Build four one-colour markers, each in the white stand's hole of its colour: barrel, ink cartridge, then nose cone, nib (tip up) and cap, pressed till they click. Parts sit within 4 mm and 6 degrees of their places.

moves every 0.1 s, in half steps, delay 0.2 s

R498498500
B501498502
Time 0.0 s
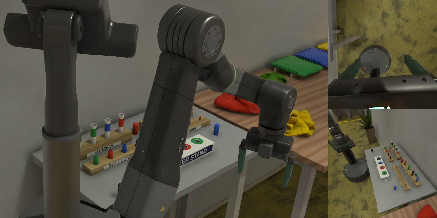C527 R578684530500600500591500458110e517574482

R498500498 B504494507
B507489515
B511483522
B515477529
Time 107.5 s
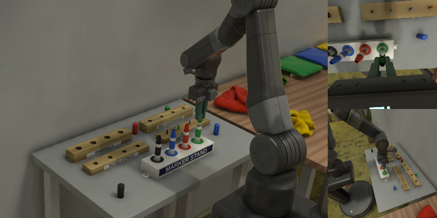C527 R546706653500600500569500573015e566579594

R500500498
R500510498
R500518498
R500516500
R500512498
R502512498
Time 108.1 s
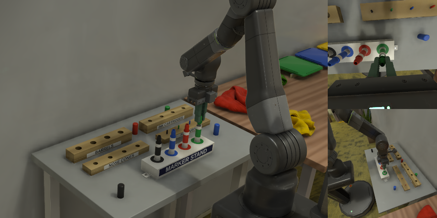C527 R546709653500600500569500573015e565580595

R502514498
R500516498
R500518498
R500522498
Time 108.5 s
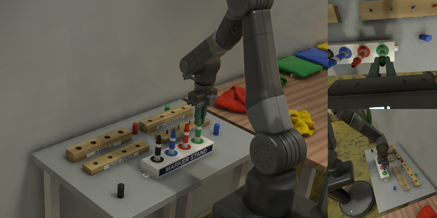C527 R546712653500600500569500573015e564581597

R500526498
hold
hold
R501512496
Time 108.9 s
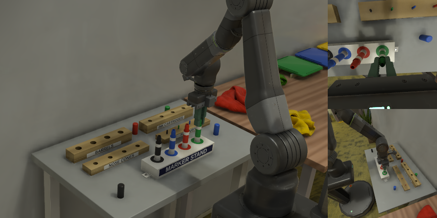C527 R546712653500600500569500573015e563581598

R501498496
R500490498
R502482498
R502484498
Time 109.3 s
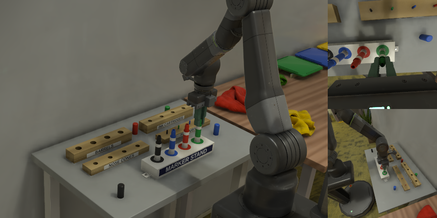C527 R546712653500600500569500573015e564581598

hold
hold
hold
R500508498
R500516498502500500513
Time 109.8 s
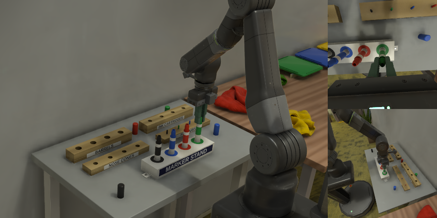C527 R546710653500600500569500573015e565580596

R500512498
hold
hold
hold
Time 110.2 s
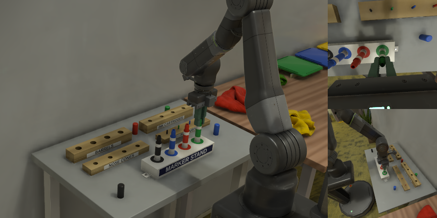C527 R546712653500600500569500573015e564581598

hold
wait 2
R500482498
R498466500
R487454508
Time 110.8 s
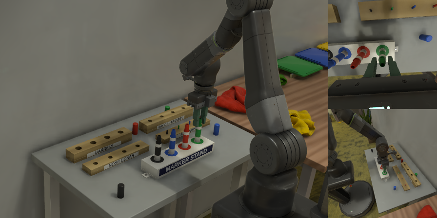C527 R546711653500600500569500573028e564581597

R469458518500500500494
R450498530
R436542540
R430562545
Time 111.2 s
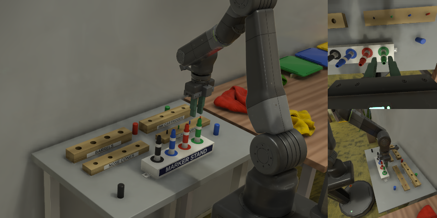C527 R541703656500600501569500573028e565579594

R432564546
R439560538
R447554531
R465540522
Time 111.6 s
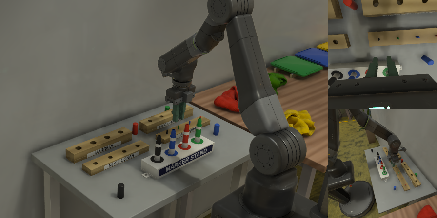C527 R526717666501600500569500573022e553590606

R480528512
R492512503
R498502500
hold
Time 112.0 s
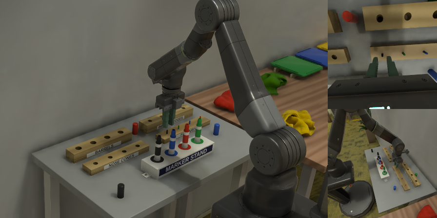C527 R519726671500600500569500573022e545598613

hold
hold
R502514498
R502530498
R502532498
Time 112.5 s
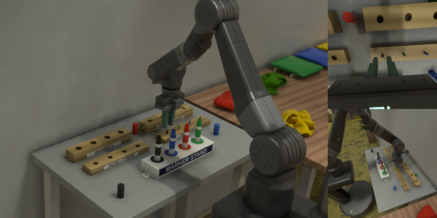C527 R519726671500600500569500573022e545599613

R500524498
R500512498
hold
hold
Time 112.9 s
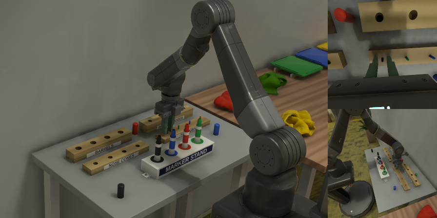C527 R519733671500600500569500573022e542602616

R500498498500500500478
hold
hold
hold
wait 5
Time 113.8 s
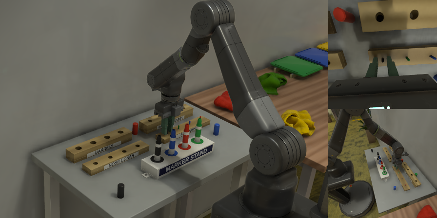C527 R519732671500600500569500573006e542602616

hold
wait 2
R502484498
R500466498
R500444486
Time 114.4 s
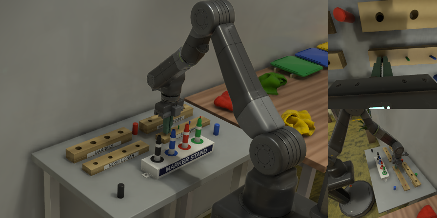C527 R519732671500600500569500573004e542602616

R496430471
R493432447
R488442424
R485452411
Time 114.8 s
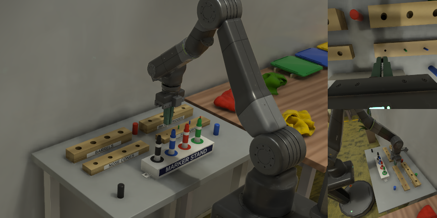C527 R518718664500600500569500573004e547592606

R486458409
R486458409
R486458407
R486460407
